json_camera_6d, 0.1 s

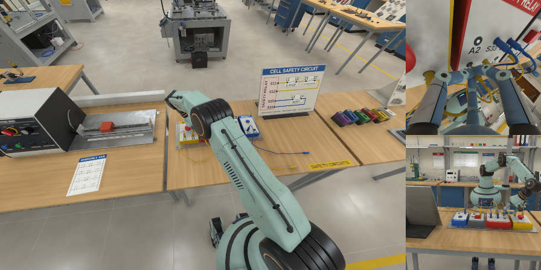R 7 -18 804, 60 63 50, 77 -27 -57, 3, tips 0 -6 143, 11 3 144, -10 3 144. Base. Camera 716, 0 -58 -81
{"arm": {"position": [0.007, -0.018, 0.804], "rotation": [0.221, -0.731, 0.646, 0.772, -0.274, -0.574], "gripper": 0.003, "thumb": [0.000, -0.006, 0.143], "index": [0.011, 0.003, 0.144], "middle": [-0.010, 0.003, 0.144]}, "base": [0.000, 0.000, 0.000]}

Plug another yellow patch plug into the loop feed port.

{"arm": {"position": [0.007, -0.018, 0.805], "rotation": [0.221, -0.730, 0.646, 0.772, -0.274, -0.574], "gripper": 0.000, "thumb": [0.000, -0.003, 0.142], "index": [0.001, 0.000, 0.139], "middle": [0.000, 0.001, 0.139]}, "base": [0.000, 0.000, 0.000]}
